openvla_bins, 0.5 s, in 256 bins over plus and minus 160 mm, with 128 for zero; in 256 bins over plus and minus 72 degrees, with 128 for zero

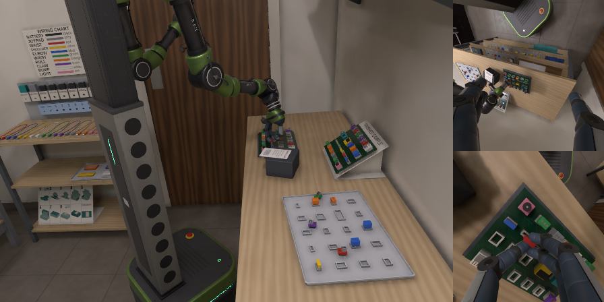R 214 -53 1474, -3 86 50, -69 -38 62, 0, tips 0 -6 144, 12 8 146, -12 3 144. L -116 -439 1635, 39 92 4, 14 -10 99, 126, tips 0 75 145, 12 -74 147, -12 -74 147. Base. Camera 679, -10 -89 -44

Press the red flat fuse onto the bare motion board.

129 134 129 129 127 127 0 128 128 128 128 128 128 128 128 128 128 128 128 128 128 128 255 128 128 128 128 128 128 128 128 128 128 128 128
